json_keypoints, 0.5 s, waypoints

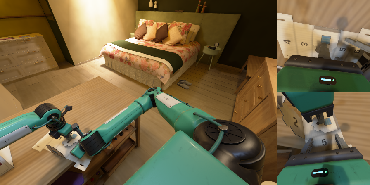R 509 26 17, 62 31 -72, 44 -90 0, 78. L 576 59 24, 0 0 -100, -85 -53 0, 0. Base. Camera 119 -54 579, 59 -49 -64, -64 -77 0
{"right": {"points": [434.6, -11.0, 103.1, 487.8, 70.0, 17.2, 531.2, -17.4, 17.0]}, "left": {"points": [576.2, 58.4, 143.6, 567.6, 53.3, 23.6, 584.6, 63.9, 23.7]}, "base": [0.0, 0.0, 0.000]}

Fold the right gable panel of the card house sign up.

{"right": {"points": [436.9, -11.2, 96.7, 489.5, 69.3, 9.8, 532.2, -18.9, 9.2]}, "left": {"points": [578.9, 54.1, 160.8, 570.2, 48.9, 40.8, 587.3, 59.5, 40.8]}}
